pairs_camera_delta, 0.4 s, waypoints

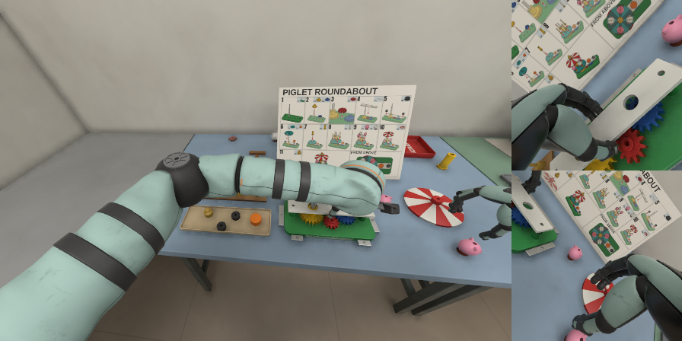R 437 102 371, 5 74 67, -8 -66 75, 48, tips 13 9 104, 20 69 105, 6 70 105. L 197 98 491, 6 76 65, -9 65 -75, 36, tips 12 -14 104, 20 -62 105, 6 -62 105. Base. Head 11 26. Camera 469, -5 -74 -67

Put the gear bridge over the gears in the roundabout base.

R: grip=-1 thumb thumb_x=+0 thumb_y=+0 thumb_z=+0 index index_x=+0 index_y=+0 index_z=+0 middle middle_x=+0 middle_y=+0 middle_z=+0 | L: position x=+0 y=+4 z=+4 grip=-15 thumb thumb_x=+1 thumb_y=-11 thumb_z=-1 index index_x=-1 index_y=+4 index_z=-1 middle middle_x=+0 middle_y=+6 middle_z=-2 | base forward=+0 left=+0 turn_left=+0.0
